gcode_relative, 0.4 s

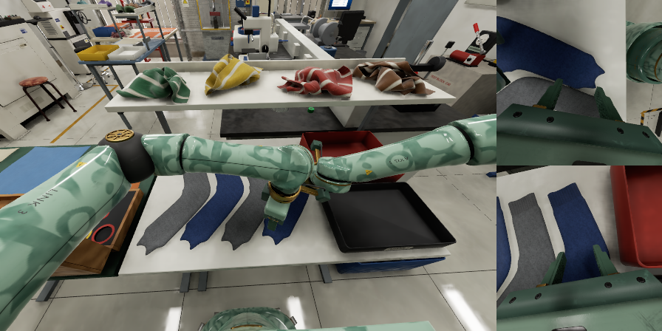R 522 -187 44, 58 11 -81, 15 -99 -2, 52. L 377 -93 63, 0 0 -100, -89 46 1, 61. Base. Head -3 48. Camera 174 -4 503, 67 -3 -74, -5 -100 0

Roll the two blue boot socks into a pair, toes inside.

T1 G91 G1 X7.2 Y2.5 Z-0.3 A0.0 B-0.2 C1.0 S51.8
